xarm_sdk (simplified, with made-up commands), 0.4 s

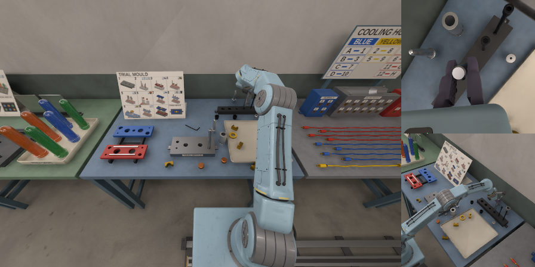R 807 -134 166, 47 -44 -77, -69 -72 -1, 15. Base. Head 0 47. Camera 20 185 616, 68 0 -73, 0 -100 0
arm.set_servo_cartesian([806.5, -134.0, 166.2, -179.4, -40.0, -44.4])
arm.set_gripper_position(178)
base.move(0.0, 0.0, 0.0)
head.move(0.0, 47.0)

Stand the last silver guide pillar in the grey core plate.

arm.set_servo_cartesian([806.8, -133.6, 178.0, -179.4, -40.0, -44.4])
arm.set_gripper_position(3)
head.move(-0.1, 47.0)
